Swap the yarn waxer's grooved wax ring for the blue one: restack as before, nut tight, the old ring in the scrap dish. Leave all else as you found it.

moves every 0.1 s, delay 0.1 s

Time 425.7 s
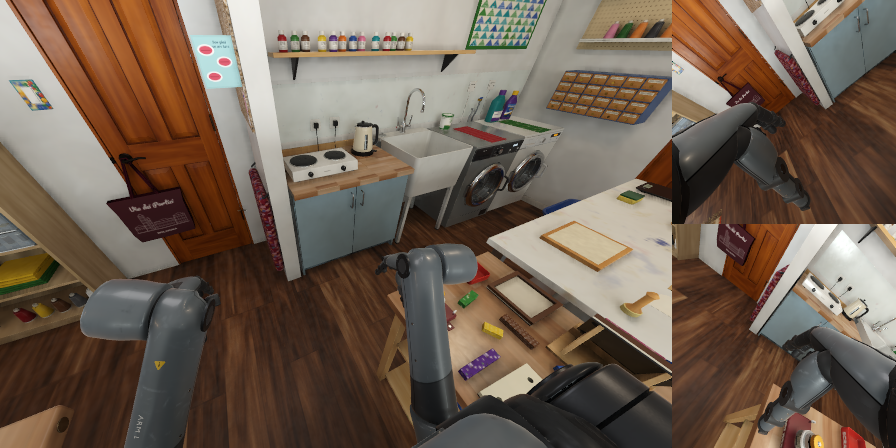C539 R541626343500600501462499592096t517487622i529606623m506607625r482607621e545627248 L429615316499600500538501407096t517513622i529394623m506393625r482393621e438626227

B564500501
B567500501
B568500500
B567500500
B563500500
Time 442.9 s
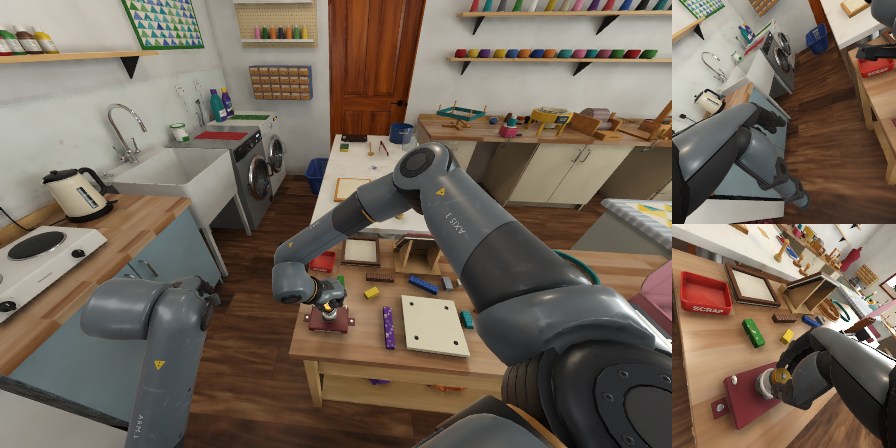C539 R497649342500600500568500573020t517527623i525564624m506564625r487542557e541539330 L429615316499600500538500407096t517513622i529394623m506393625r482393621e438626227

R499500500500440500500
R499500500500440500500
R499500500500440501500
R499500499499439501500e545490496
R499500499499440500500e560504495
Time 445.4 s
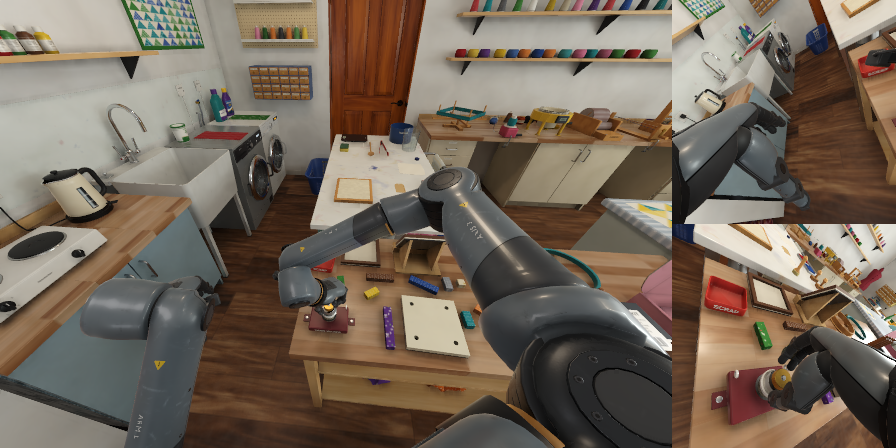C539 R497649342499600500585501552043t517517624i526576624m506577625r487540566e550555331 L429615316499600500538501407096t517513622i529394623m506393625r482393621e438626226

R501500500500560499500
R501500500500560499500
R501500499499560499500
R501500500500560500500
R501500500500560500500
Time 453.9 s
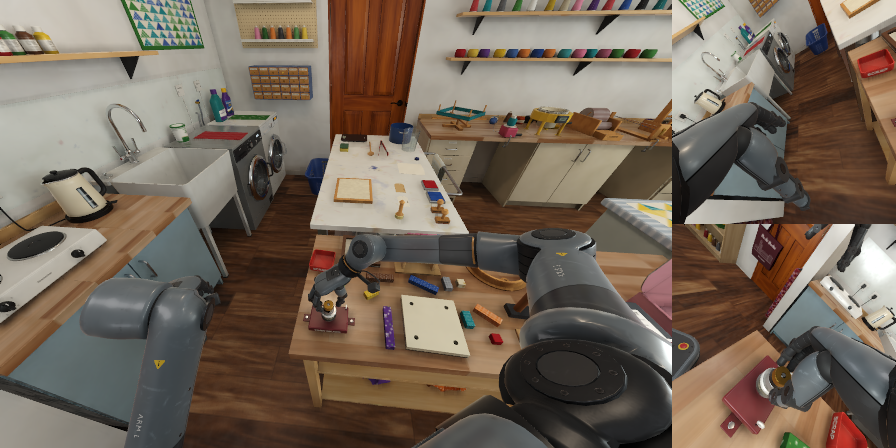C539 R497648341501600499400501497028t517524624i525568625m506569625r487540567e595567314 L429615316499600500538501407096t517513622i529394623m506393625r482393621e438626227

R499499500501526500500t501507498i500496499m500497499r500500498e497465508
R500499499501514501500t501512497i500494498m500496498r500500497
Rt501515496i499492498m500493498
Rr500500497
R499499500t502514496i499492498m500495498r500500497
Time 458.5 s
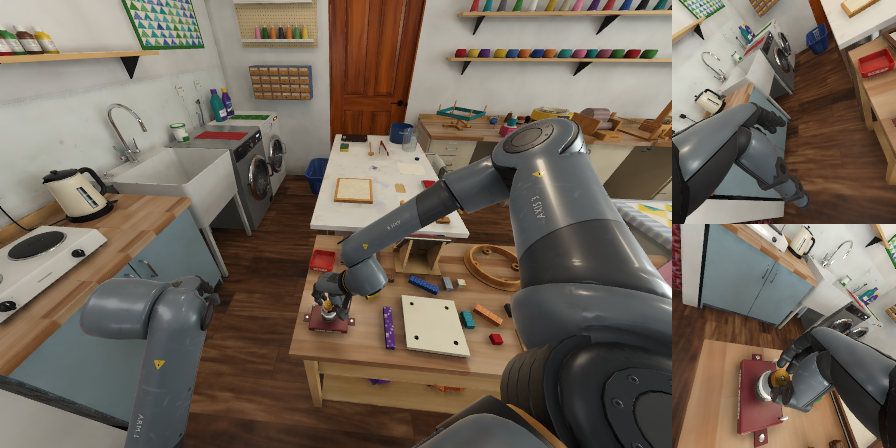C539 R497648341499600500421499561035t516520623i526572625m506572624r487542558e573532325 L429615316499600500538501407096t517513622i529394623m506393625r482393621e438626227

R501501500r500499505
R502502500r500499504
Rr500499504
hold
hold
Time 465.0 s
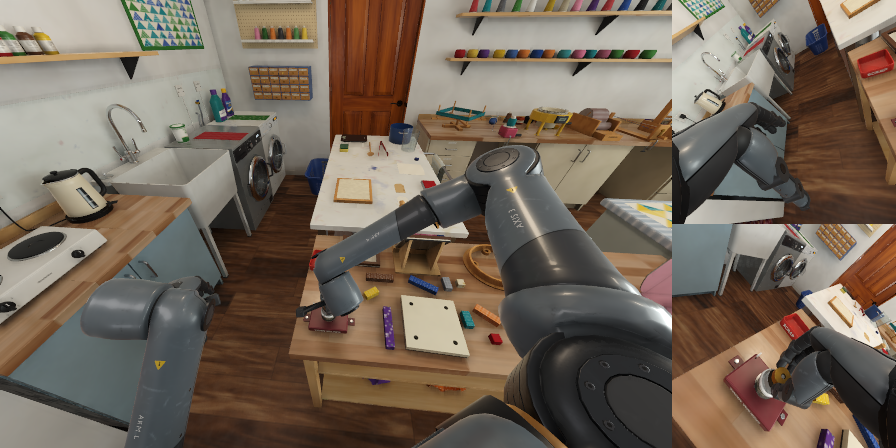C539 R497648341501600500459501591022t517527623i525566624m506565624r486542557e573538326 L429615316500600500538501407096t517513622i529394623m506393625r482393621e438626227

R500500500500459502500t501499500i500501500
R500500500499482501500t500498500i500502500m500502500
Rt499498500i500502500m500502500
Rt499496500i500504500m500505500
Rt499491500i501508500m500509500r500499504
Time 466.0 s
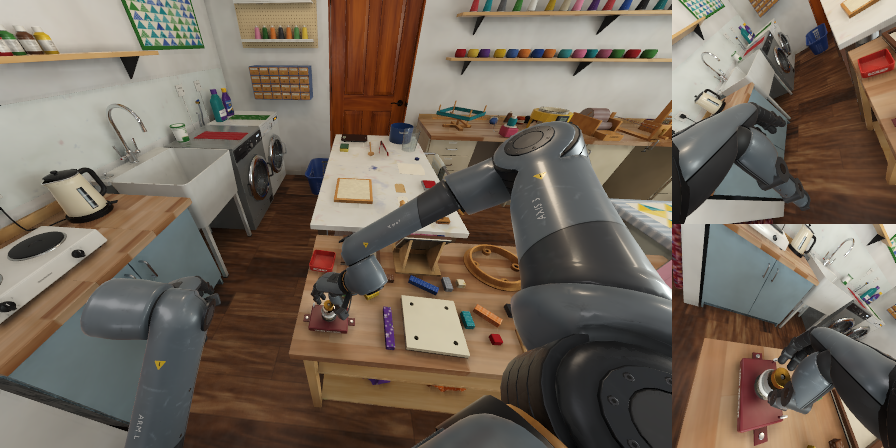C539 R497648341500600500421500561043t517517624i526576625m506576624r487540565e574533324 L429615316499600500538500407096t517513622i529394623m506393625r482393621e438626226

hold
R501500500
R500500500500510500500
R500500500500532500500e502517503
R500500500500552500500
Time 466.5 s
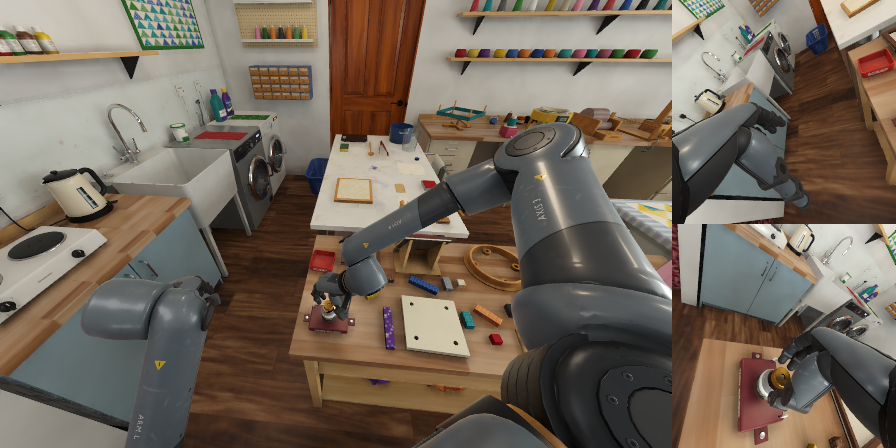C539 R497648341500600499428501570043t517517624i526576625m506576624r487540567e576536325 L429615316499600500538500407096t517513622i529394623m506393625r482393621e438626226

R499499500501560500500
R499500500500561499500
R500501501500561499500
R500501500500561499500e461525510
R500500500500561499500
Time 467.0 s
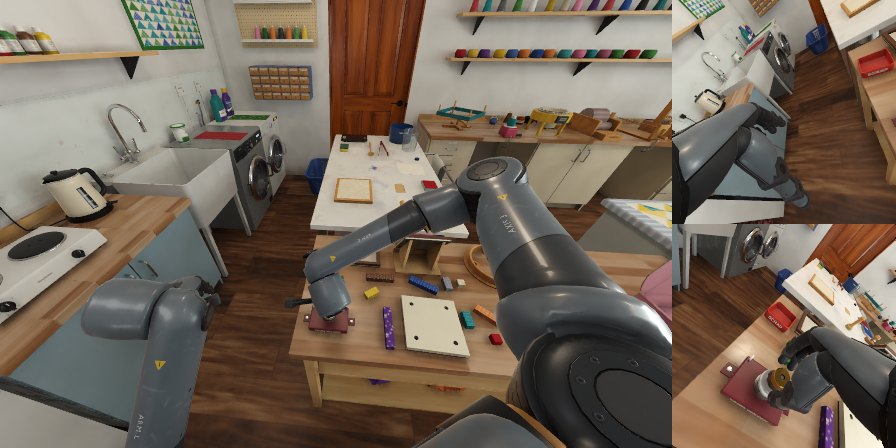C539 R497648342499600499529501596043t517517624i526576625m506576624r487540567e561551330 L429615316499600500538500407096t517513622i529394623m506393625r482393621e438626226

R500500500500561499500
R501501499500561499500
R501500500500560499500 L500500500
R501500500500560499500e485518498
R501500500500560499500
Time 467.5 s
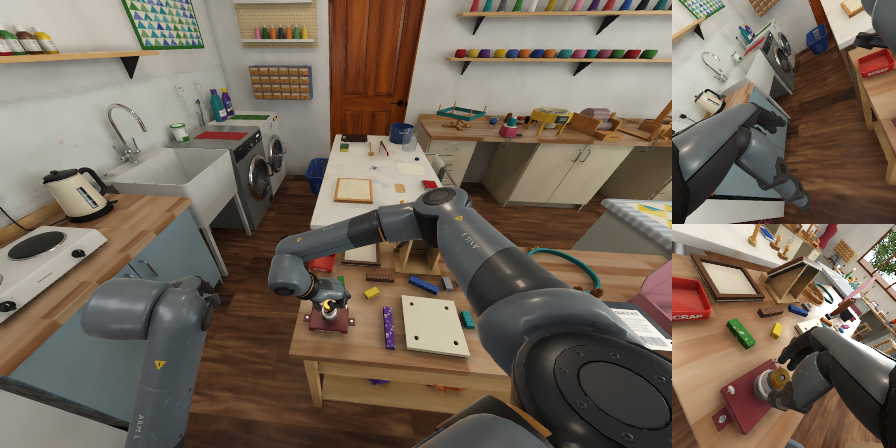C539 R498648342500600500599500515043t517517624i526576625m506576624r487540567e549563330 L429615316499600500538501407096t517513622i529394623m506393625r482393621e438626226

R500500500500560500500
R501500500500560500500
R502500500500560500500
R502500500500560500500
R501500500500560500500
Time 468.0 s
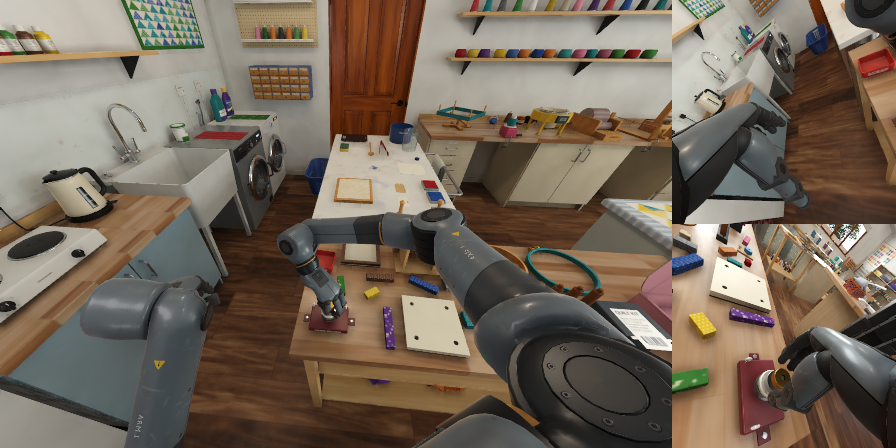C539 R498648342500600500556500417043t517517624i526576625m506576624r487540567e556573328 L429615316499600500538500407096t517513622i529394623m506393625r482393621e438626226

R500500499500560500500
R500500499500560500500
R500500499501560500500t500505500i500496500m500496500e550500485
R500499499501560500500t500511500i499490500m500491500
R500499499500551500500t500512500i499488500m500489500
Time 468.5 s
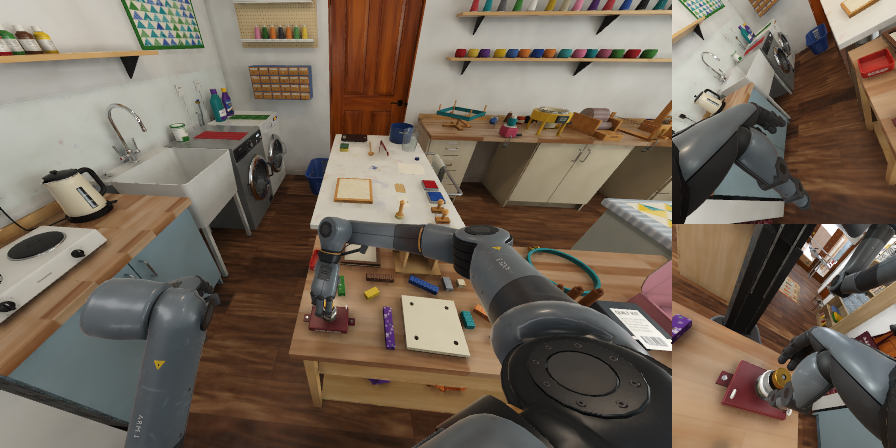C539 R498648341501600500450500413039t517519624i526574625m506574624r487540567e579575321 L429615316500600500538500407096t517513622i529394623m506393625r482393621e438626226

R500499499500529501500t500512500i499488500m500489500
Rt500500499i500500499m500501500
Rt501504498i500500499m500499498r500500499
Rt502510496i500498498m500497497r500500497
Rt501507498i500498499m500497499
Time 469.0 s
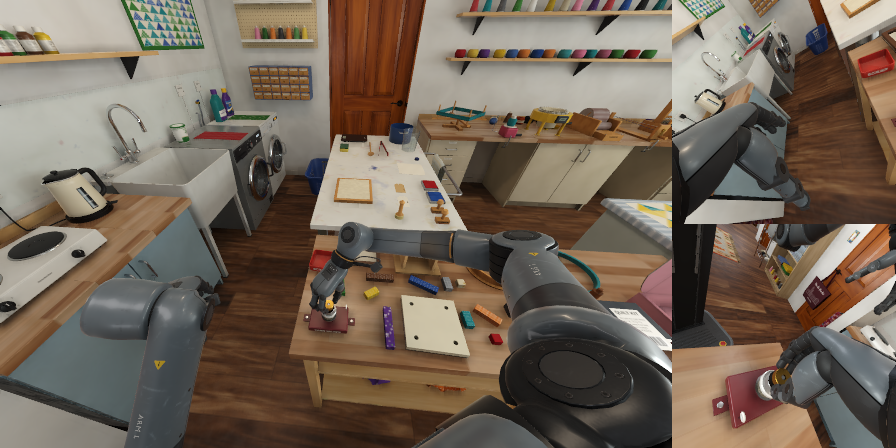C539 R498648341500600500422500437023t517528623i525567624m506568624r487540565e586574318 L429615316499600500538500407096t517513622i529394623m506393625r482393621e438626226

R500500499500498500500t500507498i500497499r500500497
R499500499501480500500i500496499m500497499r500500497
R500500500501456500500t500508499i500495500m500495499r500500497
R500500500500442500500t501509498i500495499r500500497
R500500500500439500500t501511498i500495499m500495499r500500497
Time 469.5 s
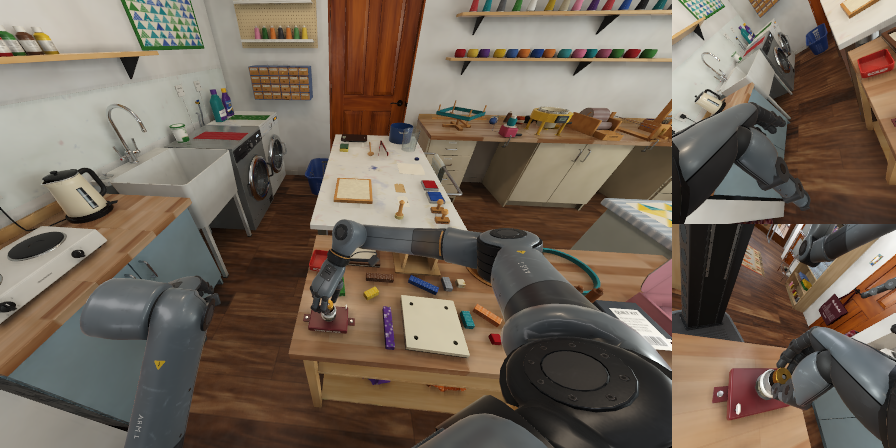C539 R498648341499600500455500411022t517528623i525566624m506567624r487541561e573576323 L429615316499600500538501407096t517513622i529394623m506393625r482393621e438626226

R500500500500439500500t501513496i500494498m500495498
R500500500500438500500t501514496m500495498r500501498
R500500500500438499500r500501498
R501500499501439499500
R501500499501439500500
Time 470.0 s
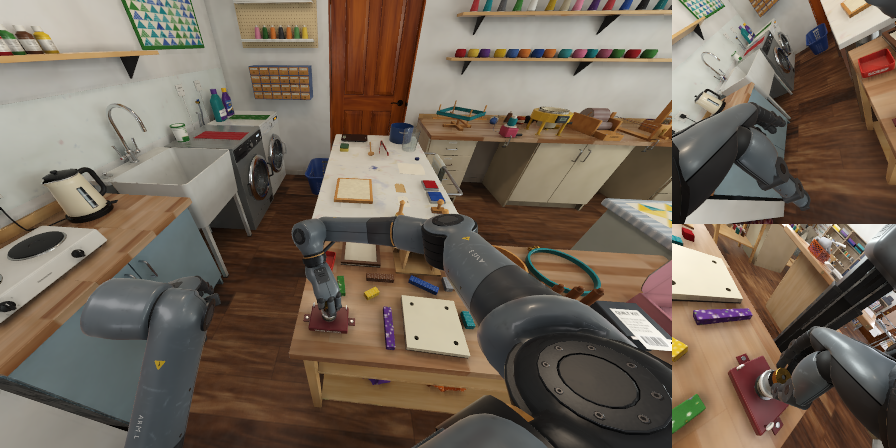C539 R498648342499600500561500421022t517528623i525565624m506566624r487541557e553570329 L429615316499600500538500407096t517513622i529394623m506393625r482393621e438626226

R501500499500439500500r500501499
R501500499500439499500
R501500499501438500500
R501500499501438500500
R501500499500439500500
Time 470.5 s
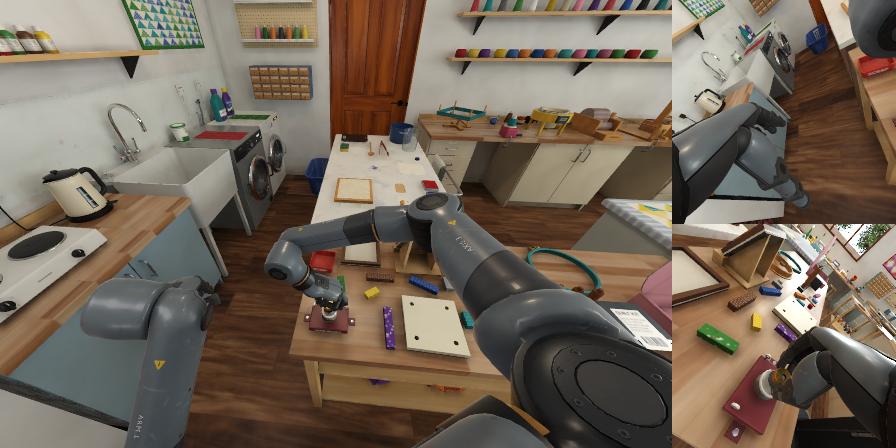C539 R498648342499600500598501521022t517527623i525565624m506566624r486542556e550559331 L429615316500600500538500407096t517513622i529394623m506393625r482393621e438626226

R501500499500439500500
R501500499500439500500
R501500499500439500500
R501499500500438500500e533469494
R500499499500438501500 Le500500499
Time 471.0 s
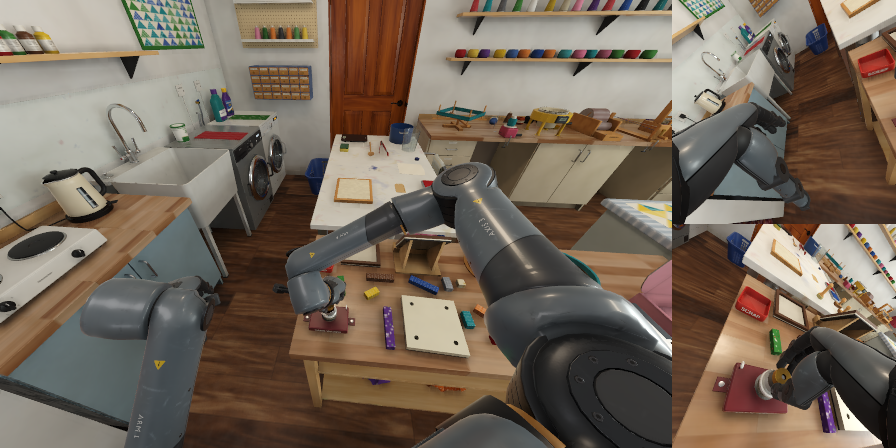C539 R497648342500600500524500597022t517528623i525565624m506566624r486542556e563545330 L429615316500600500538500407096t517513622i529394623m506393625r482393621e438626226

R500499499500439501500
R500498499500439501500e530474486
R500497499500440501500
R500497499500458501500
R500497500500482501500
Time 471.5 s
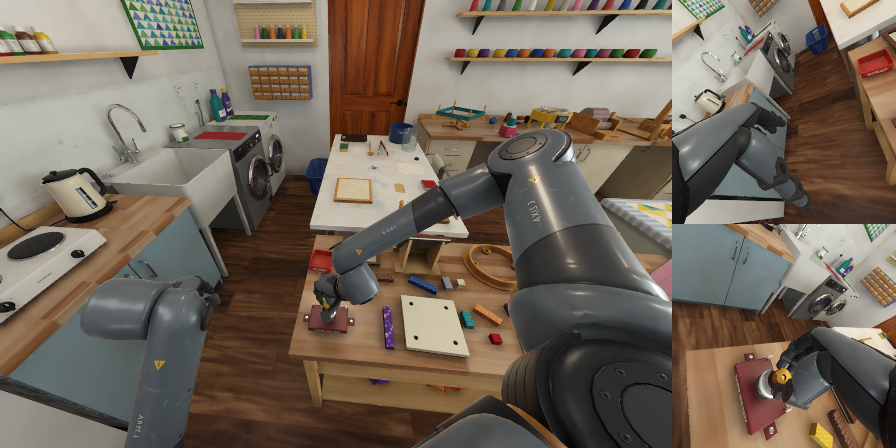C539 R497647341501600500423500564022t517528623i525565624m506567624r486542556e574532324 L429615316499600500538500407096t517513622i529394623m506393625r482393621e438626226

hold
Rt500509498i500497500m500497499
Rt500510497i500496499m500496499
Ri500496499
Rt501510498 Lr501516502
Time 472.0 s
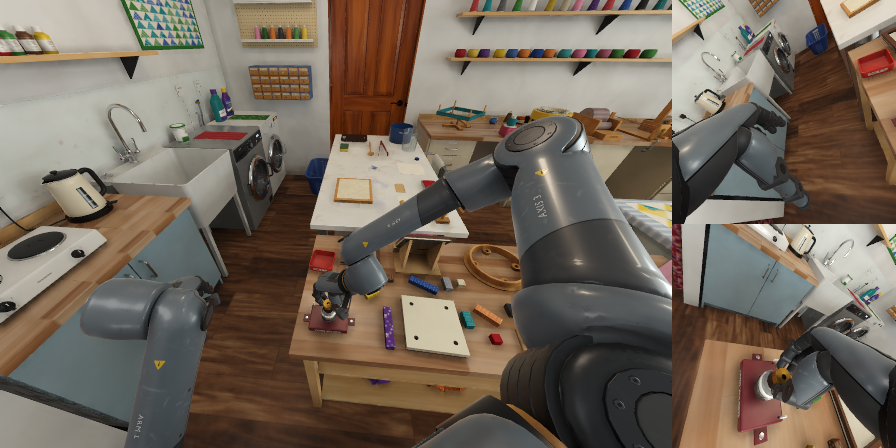C539 R497647341500600500421500561022t516528623i525566624m506567624r486542556e574531324 L429615316499600500538501407096t517513622i529394623m506393625r482393621e438626226

Lr504543493
Lr505562466
Lr503547449
Lr501522459
hold
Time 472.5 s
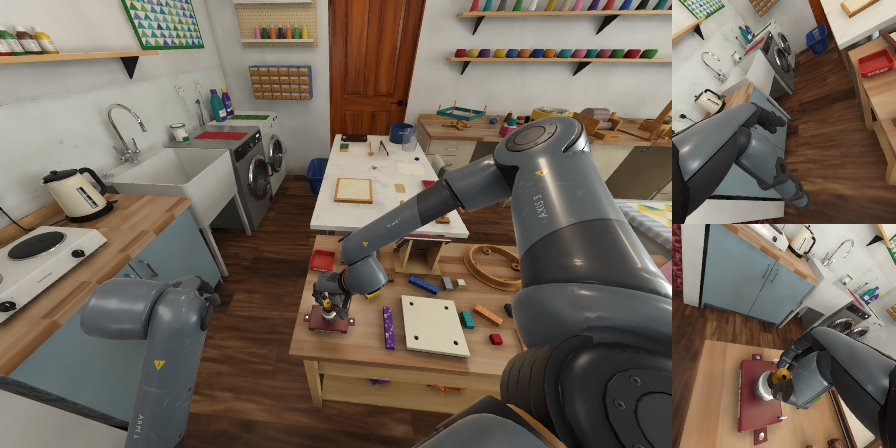C539 R497647341500600500421500561022t516527623i525565624m506567624r486542556e574531324 L429615316499600500538501407096t517513622i529394623m506393625r487459581e438626226

Lr500501493
Rt501512497i500496499 L500500500t500499501i500501501m500502500r500500495
R500494500500503500500t502513496i500495499m500495498 L507500503500503500500t500493502i499507501m500507500e494498501
R500488499500507500500t502514496e512500495 L517500506500507500500t500489502i499511501m500512500e486497502
R507485496500509500500i500494499m500494498 L529499510500508499500t500490501i499514500m500512500e478494507
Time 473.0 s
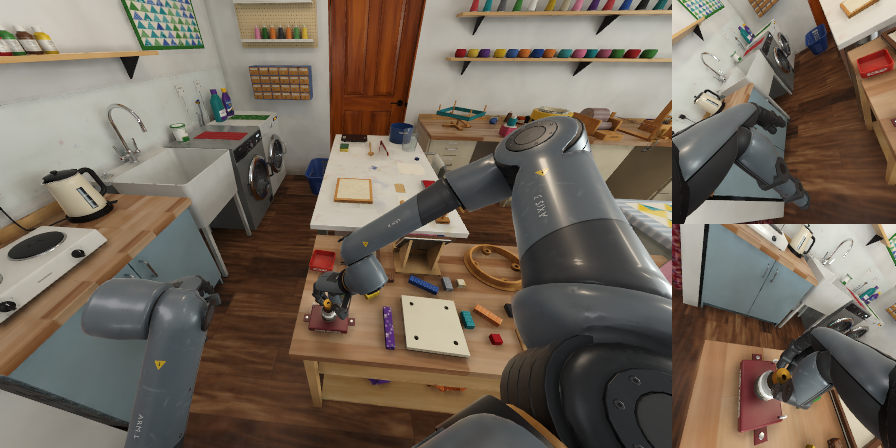C539 R497645341500600500423500563022t517528623i525566624m506567624r486542556e576531323 L431615317499600500535500406094t517509623i529399625m506398625r487460567e435625227

R516487492500510500500t501511497m500495498 L540499514500509499500t500489500i499512500m500512500e479492513
R529491487500510500500t501508499i500496499m500496499 L547500517500509500500t500490500i500505500m500505500e485491520
R541496481500509500500t501509498i500495499m500495499 L549500518500509500500t500496500i500504500m500505500e496493523
R546500479500509500500t501511497i500494498m500494498e548508468 L550500518500509500500t500499500i500501500m500501500e497491526
R544502480500510500500t501513496 L551499517500509499500t500493500i500505500m500504500r500500499e494487528
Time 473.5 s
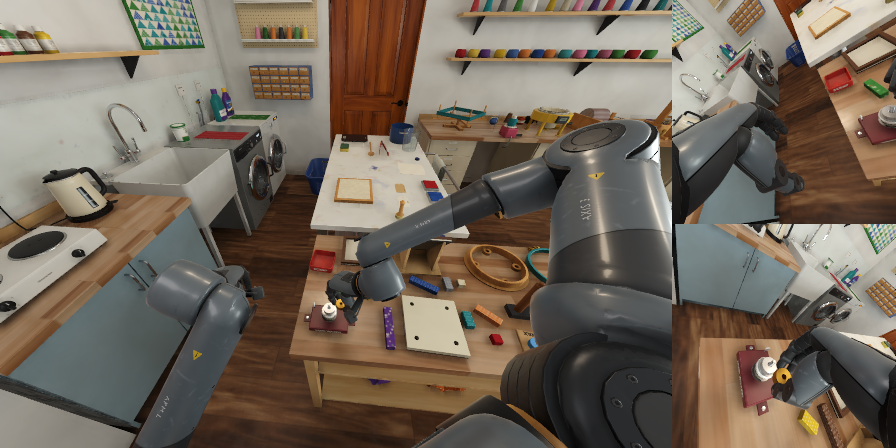C539 R511640334500600500435500576022t517528623i525566625m506567624r486542556e595532312 L453615325499600500519500402067t517495624i527413625m506411625r487460567e429621237

R536509483500510500500 L549499517500509499500t500500499i500501500m500501500e493485530
R526517487500509500500 L547500517501508499500t500496500i500503500m500503500e493483532
R516521492500507499500 L536502514501507499500t500501500i500499500m500501500e496486524
R508520496499505499500t502511498 L522503510500505499500
R504518498500503500500t501508498i500496499m500496498 L516503506500503499500
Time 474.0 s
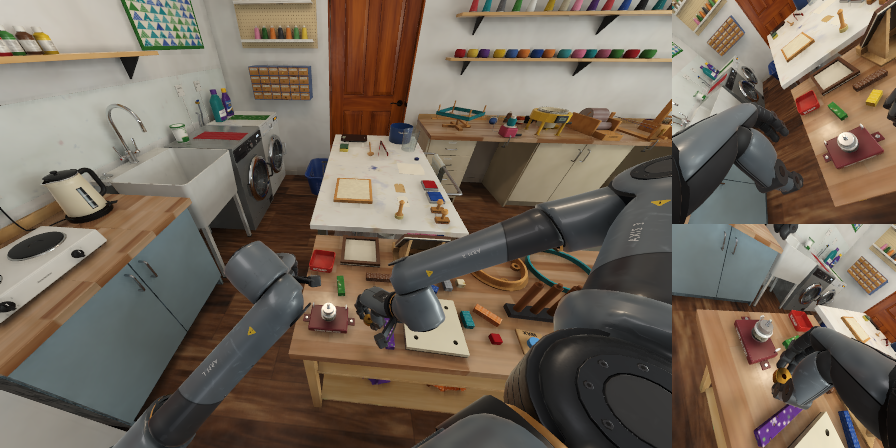C539 R526648327500600500448500585021t516529623i525566624m506567624r486542556e602537307 L476616334499600500505500400061t517492624i527415625m506414625r487460566e427614251

R503516497500503500500e501517503 L515503505500503500500e501496508
R503516497500503500500m500496499e510525495 L515502505501503500500e496492510
R504517498500504500500e515530489 L514503505501503500500e495492509
R503517500500504500500t501509498e515532487 L514506505500504499500e499495507
R502517499500504500500t501508498e514534485 L515508505500504499500e501496506
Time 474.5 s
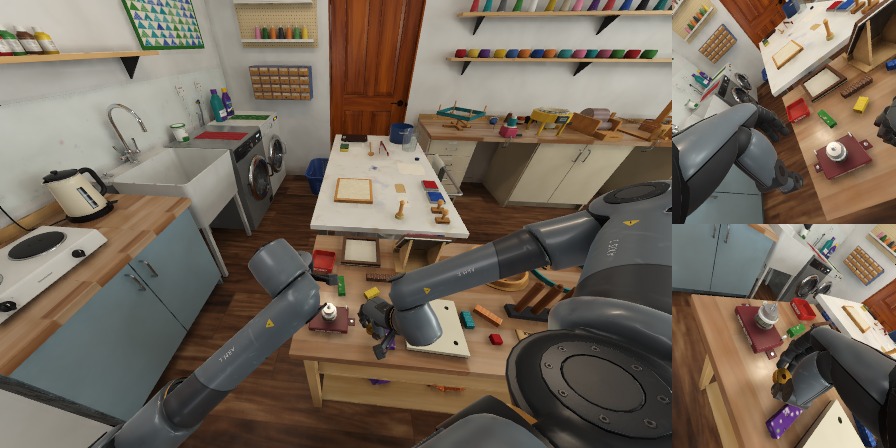C539 R527657327500600500453500588022t517528623i525566624m506567624r486542556e606550304 L484618337499600500499500400062t517492624i527414625m506414625r487460566e427611256

R501518499500504500500e514537482 L515509505500504500500e499494507
R500518498500504500500t501509498i500495499m500495498e514540476 L514509505500504500500e497492509
R500516499t501511497m500494498e513539473 L516516505500505500500e499495506
R501514500501502500500e512535472 L518525506500507500500
R502509500t501505499i500498499m500498499e507522480 L517532506500509499500r500500501
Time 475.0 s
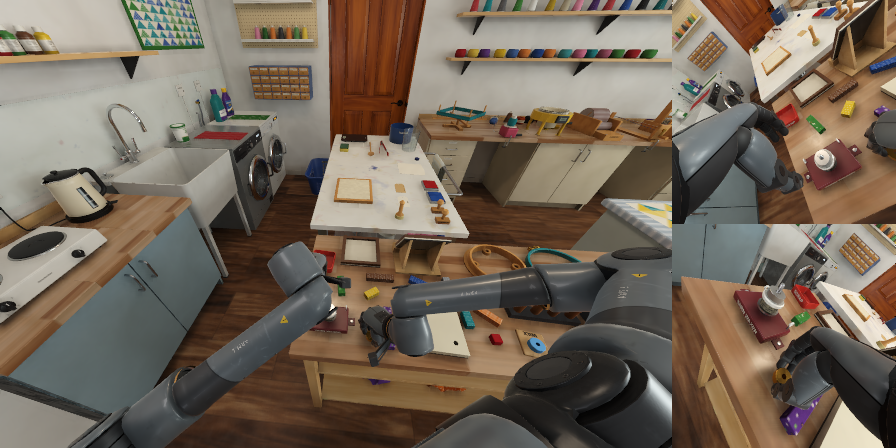C539 R527666326500600500459500591022t517528623i525566624m506567624r486542556e613570292 L493625340499600500491500400062t517492624i527414625m506414625r487460566e427608259

R501503500t500499500i500501500m500501500e504508491 L512537504500509499500
Rt500499500e501502498 L506535502501509499500
Rt500498500i500502500m500502500 L502527501501508500500
Rt500498500i500502500m500503500 L501515500500506500500
Rt500496500i500504500m500504500
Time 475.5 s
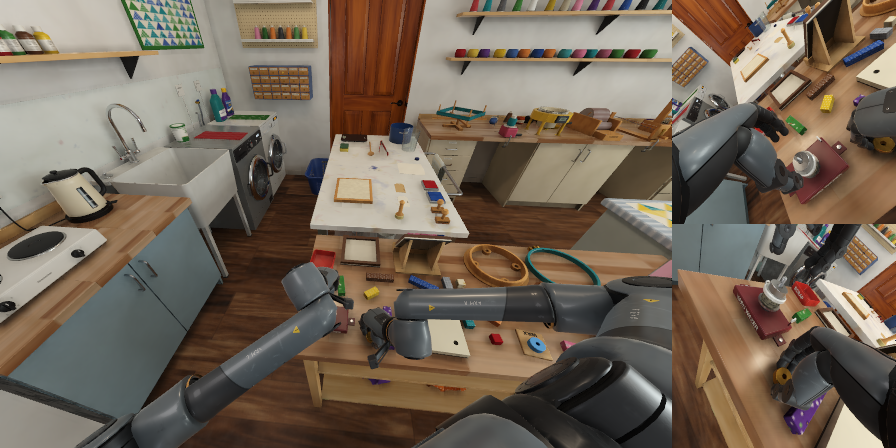C539 R528667326500600500459500591026t517526623i525568624m506569624r486542556e614572290 L497641341499600500475500403062t517492624i527414625m506414625r487460567e426610257

Rt500492500i501507500m500506500r500499504 L500501500
Rr500498506
Rr500497507
Rr500499506
Rr500500504 L500503500
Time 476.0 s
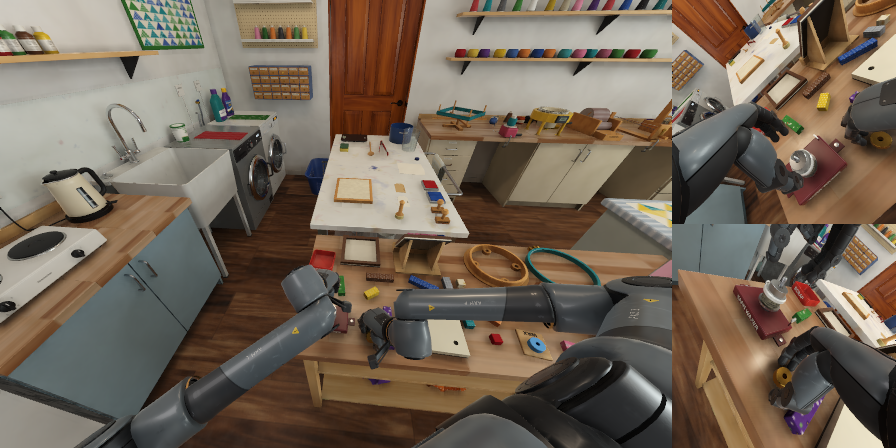C539 R528667326500600500459500591041t517518623i526575624m506576624r487540564e614572290 L497642341500600500474500403062t517492624i527414625m506414625r487460567e426610257

L500511500
Rr500500501 L499521501
Rr500500501 L499528501
L500528500t500496500i500505500m500505500
L500522500t500490500i499510500m500510500
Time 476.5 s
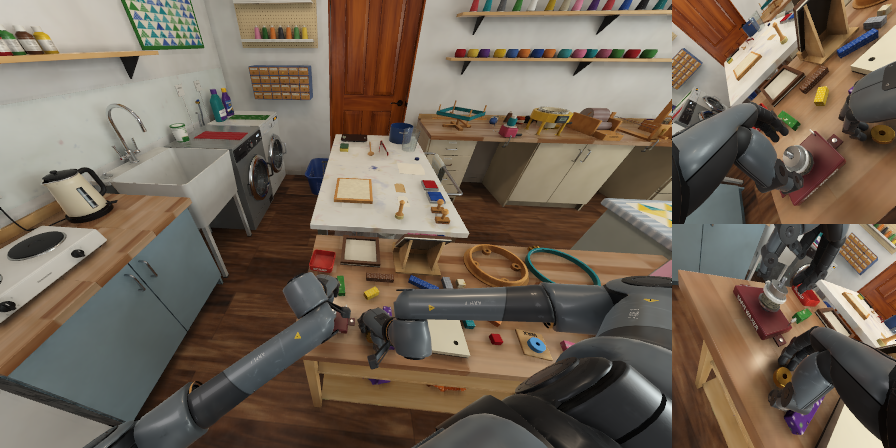C539 R528667326500600500459500591041t517518623i526575624m506576624r487540566e614572290 L497651342499600499474499403061t517492624i527414625m506414625r487460567e427612254

L500513500t500489500i499512500m500512500
L500505500t500489500i499512500m500512500
Lt500490500i500505500m500505500
Lt500501500i500501500m500501500
Lt501496499i500503499m500502499r500500499
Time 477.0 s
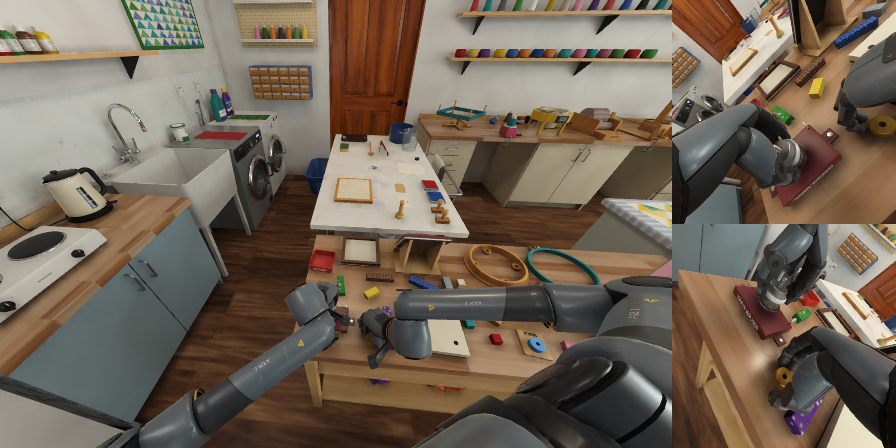C539 R528667326500600500459500591041t517518623i526575624m506576624r487540567e614572290 L497656342500600500474500403039t517482624i526426625m506426625r487460567e428613253

Lt501491498i500506499m500505498r500500497
Lt501487498i499507499m500506498
Lr500500497
Lt501486498i499508499m500507499r500500497
Rt500495500i501505500m500505500 L500497500r500500497
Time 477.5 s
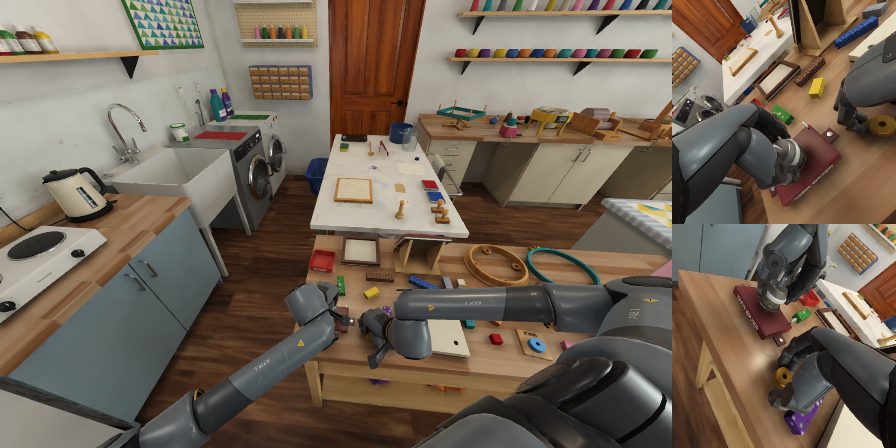C539 R528667326500600500459500591041t517518623i526575624m506576624r487540567e614572290 L497656342500600500474500403038t517482624i526427625m506427624r487460563e428613253

Rt500494500i501507500m500506500 L500491500r500500497
L500485500m500507498r500500497
L500482500
R500496500 L500481500500501500500r500499497e495494505
R500486500 L499479499500504500500e492492505
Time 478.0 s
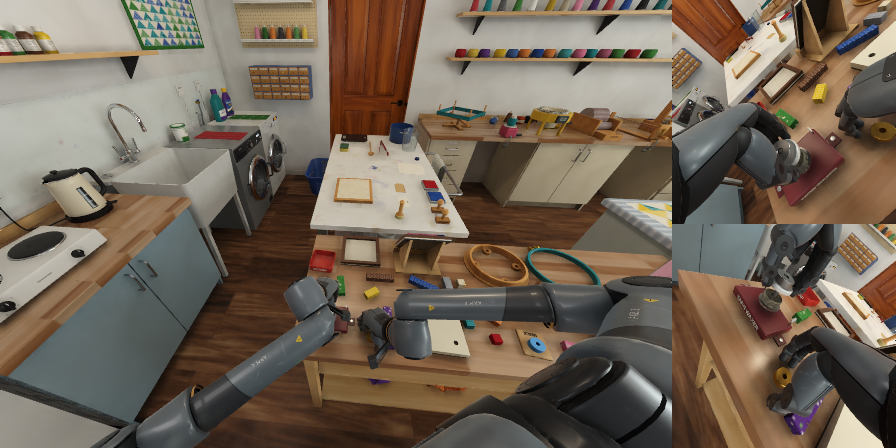C539 R528666326500600500459500591053t517512623i527582624m506582624r487540567e614571290 L497648342500600500473500404038t517482624i526427625m506428625r487459558e427611255

R499474501500499500500 L496480497500506500500e489493502
R497461502 L488482491500507500500r500499499e483495496
R494455502500499500500 L480486485500507500500e476497488
R488456505 L472492478500507500500e470498480
R482464508499499500500 L467496474500506500500
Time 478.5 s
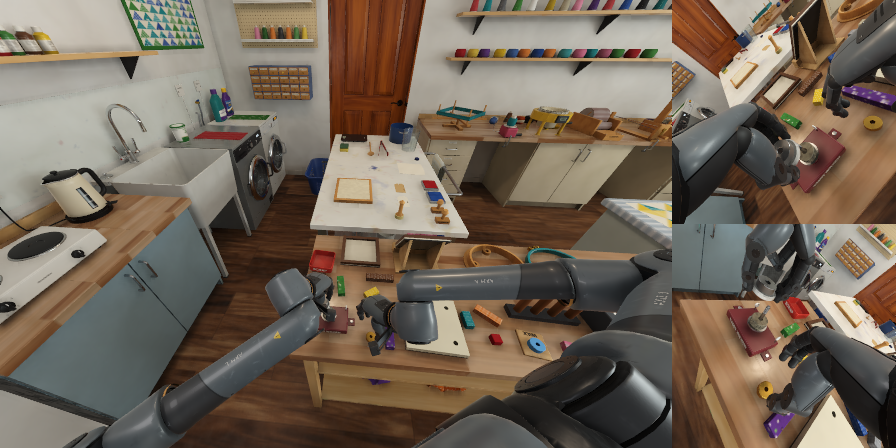C539 R525647328500600501458499591053t517512623i527582624m506582624r487540567e614558292 L489641336500600500462500408038t517482624i526427625m506428625r487458557e416609251

R475476512499499500500 L465498474499506500500
R468487515500499500500 L468500476499507500500
R461496519500499500500 L475500481500507500500
R457501521 L484500488500506500500
R458505520500499500500 L492500495
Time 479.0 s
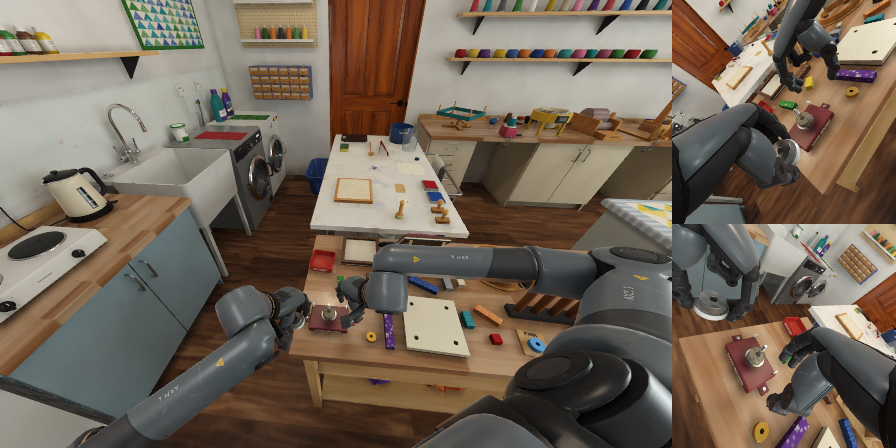C539 R507641336500600500457500590053t517512623i527582624m506582624r487540567e605572302 L475641325500600501451501413038t517482624i526427625m506428625r487458557e403606238

R466510516
R480516510 L501500500499500500500
R491522504501499501500
R498530501
R501531500t500505500i500495500m500496500
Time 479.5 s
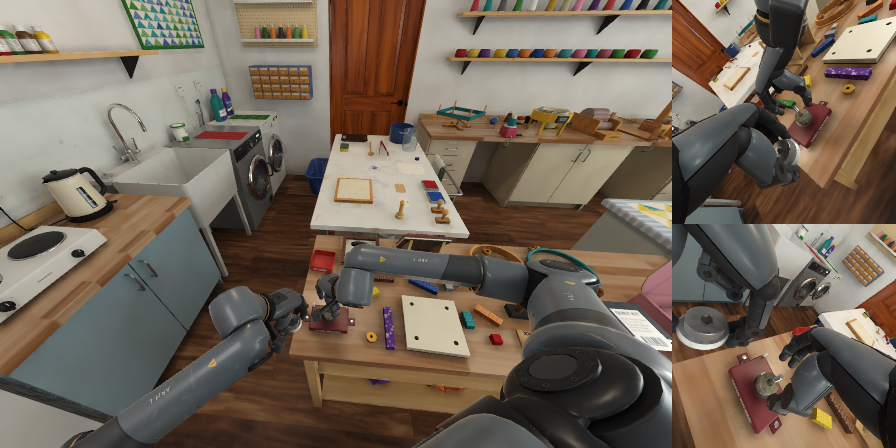C539 R497651341500600500455500589053t517512623i527582624m506582624r487540567e596584306 L474641324500600500451500413038t517482624i526427625m506428625r487458557e402606238

R501524499t500511500i499490500m500490500
R499514499t500512500i499488500m500488500 L499500500
R499506499500500500500t500511500i499489500m500489500
Rt500499500i500501500m500500501
R501500500t501503500i500501500m500500499r500500499
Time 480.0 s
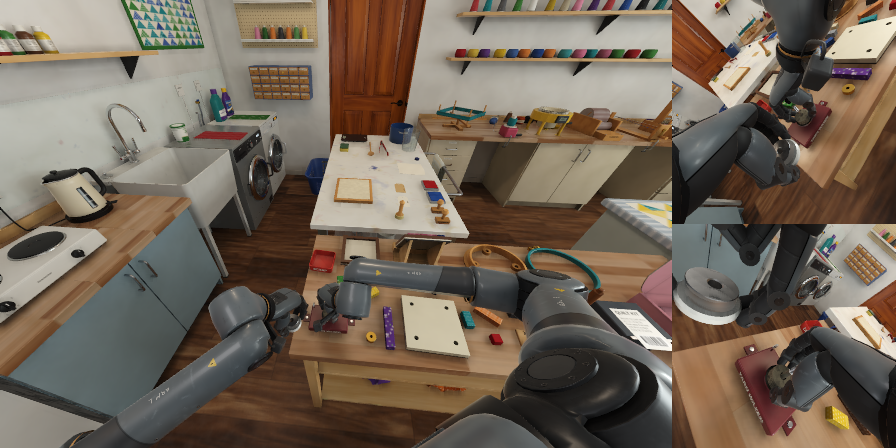C539 R497658341500600500455500589033t516522624i526571625m506571625r487540567e595587306 L474641324500600500451500413038t517482624i526427625m506428625r487458557e402606237

Rt501508498i500498499m500498498r500500497
Rt501511498i500495499m500495498
Rt500506499i500497500m500497500r500500497
Rt500506499i500495499m500495499r500500497
Rr500500497
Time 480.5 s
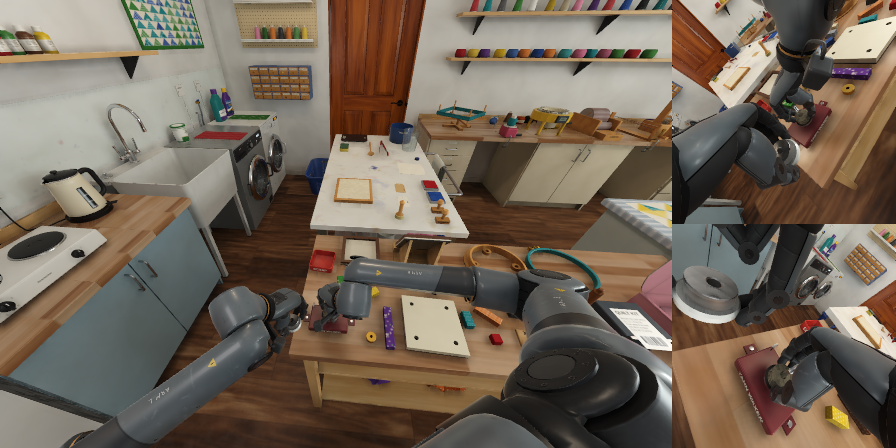C539 R497658341500600500455500589032t517523623i526572624m506571624r487540563e595587305 L474641324500600500451500413038t517482624i526427625m506428625r487458557e402606237

R500497500t500507499i500494499r500500497
R500489500
R500479500i500496500r500501497
R500472500
R499470501
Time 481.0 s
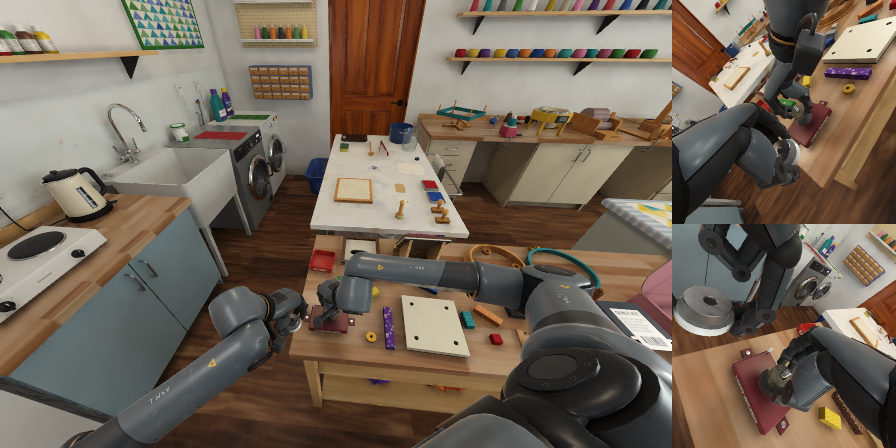C539 R497650341500600500455500589031t516523623i526571625m506570624r487541558e596583307 L474641324500600500451500413038t517482624i526427625m506428625r487458557e402606237

R499475503r500501499e502491503
R499483509500499500500e500495502
R498489522t501510498i500496499r500501499
R496494535t501509498r500501499
R495496545499499500500
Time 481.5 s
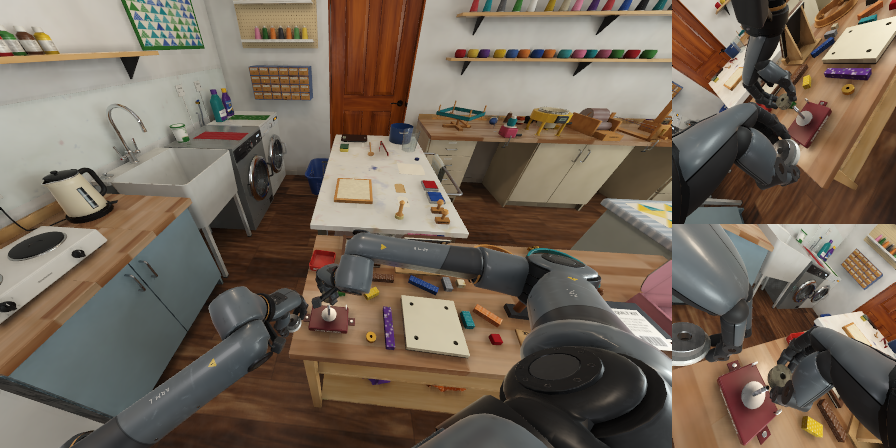C539 R496642353500600500454500589031t517523623i526571625m506570624r486543557e595580309 L474641324500600500451500413038t517482624i526427625m506428625r487458557e402606237

R494498551
R494499553500499501500
R494501553t501510498i500495499m500495499
R495503552501499500500t501512498i500494499
R495506551
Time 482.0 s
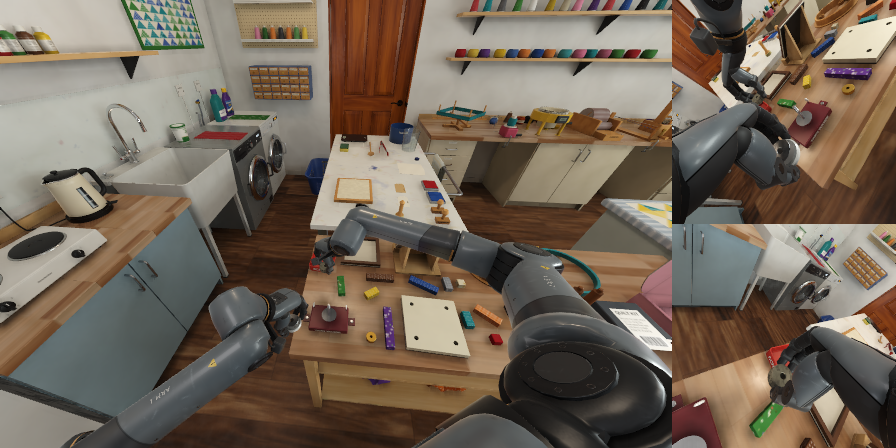C539 R493642381500600499452501588031t517523623i526571625m506570624r486543556e584580317 L474641324500600500451500413038t517482624i526427625m506428625r487458557e402606237

R495511547e472509510
R495517540501499501500
R496523529
R498526519
R500526509
